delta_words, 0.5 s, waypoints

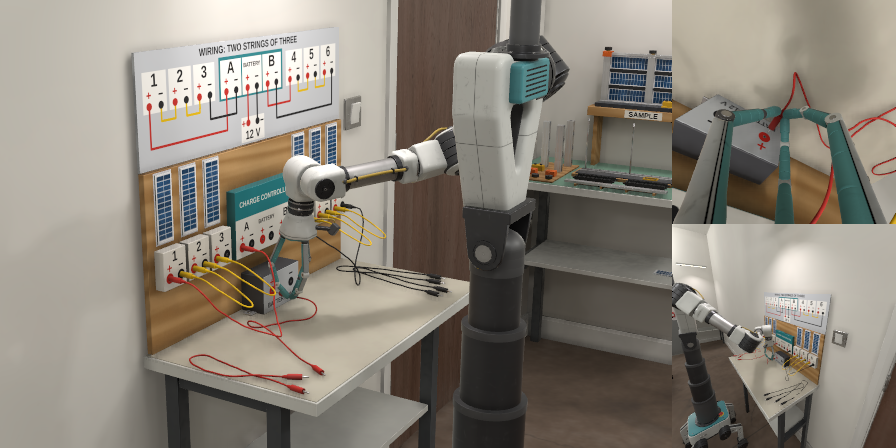R -100 777 2138, -11 99 6, -48 0 -88, 4, tips 0 -12 199, 3 3 198, -7 6 198. Base. Camera 1631, 0 27 96, 100 0 0

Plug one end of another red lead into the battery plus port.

R left 4 up 1 away 1 tipaway 1 cw 1 tipleft 2 close 4t500508498i493494497m507494497 B500500500
